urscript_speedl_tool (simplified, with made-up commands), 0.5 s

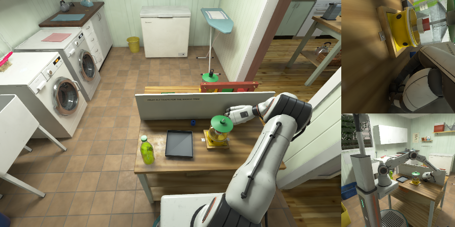R 384 808 657, -19 82 54, -95 -1 -33, 10, tips 21 44 177, 22 88 179, 9 63 99, -14 57 88, -30 56 80. Base. Camera 827, 0 74 67, 100 0 0

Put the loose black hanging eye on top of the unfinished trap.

speedl(in_tool([-0.019, 0.000, -0.057, 0.00, 0.00, 0.00]), a=5)
rq_move(255)
set_thumb([0.000, -0.005, 0.002])
set_index([0.000, 0.004, 0.000])
set_middle([0.000, 0.001, -0.007])
set_ring([-0.002, 0.005, -0.008])
set_little([-0.001, 0.002, -0.005])
set_base([0.000, 0.000, 0.000])
